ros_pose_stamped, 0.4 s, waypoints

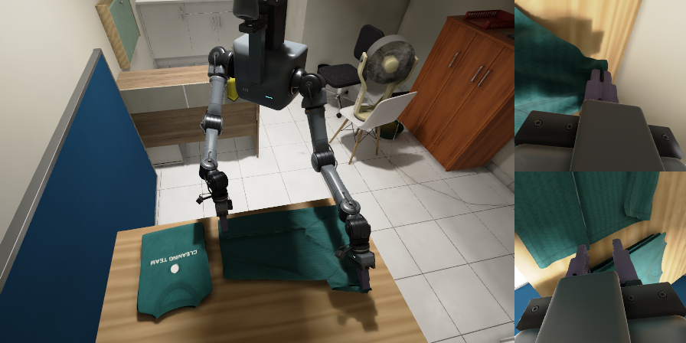R 640 151 877, 38 32 -87, 65 57 50, 36. L 587 737 894, 56 49 -67, 51 44 74, 3. Base. Camera 1042 537 1838, -58 -33 -75, -50 87 1
right_pose: {position: {x: 0.6403, y: 0.1511, z: 0.8774}, orientation: {x: 0.398, y: 0.880, z: 0.233, w: 0.108}}
right_gripper: {position: 0.0355}
left_pose: {position: {x: 0.5875, y: 0.7368, z: 0.8944}, orientation: {x: 0.380, y: 0.831, z: 0.370, w: 0.169}}
left_gripper: {position: 0.0034}
base: {forward: 0.0000, left: 0.0000, turn_left: 0.000}

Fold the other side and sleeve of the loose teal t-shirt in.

right_pose: {position: {x: 0.6405, y: 0.1509, z: 0.8776}, orientation: {x: 0.402, y: 0.879, z: 0.233, w: 0.109}}
left_pose: {position: {x: 0.5577, y: 0.7107, z: 0.9283}, orientation: {x: 0.377, y: 0.826, z: 0.381, w: 0.173}}
left_gripper: {position: 0.0041}
